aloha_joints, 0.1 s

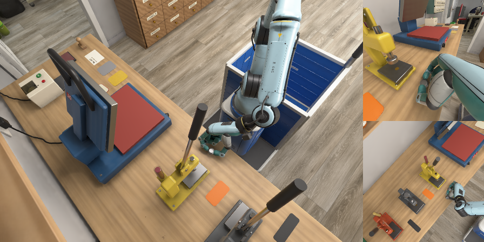R joints -33 -29 32 127 -65 53 165, 670 76 872, 57 14 -81, 23 -97 0, 11, tips 21 35 128, 21 74 130, 7 53 80, -12 49 72, -26 49 64. Camera 917 247 1691, -29 -38 -88, -71 70 -7
[-0.576, -0.506, 0.557, 2.222, -1.131, 0.926, 2.888, 0.10, 0.021, 0.035, 0.128, 0.021, 0.074, 0.130, 0.007, 0.053, 0.080, -0.012, 0.049, 0.072, -0.026, 0.049, 0.064]

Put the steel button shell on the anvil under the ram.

[-0.547, -0.554, 0.569, 2.225, -1.202, 0.878, 2.938, 0.07, 0.021, 0.036, 0.127, 0.022, 0.071, 0.129, 0.007, 0.053, 0.080, -0.012, 0.050, 0.072, -0.025, 0.049, 0.064]
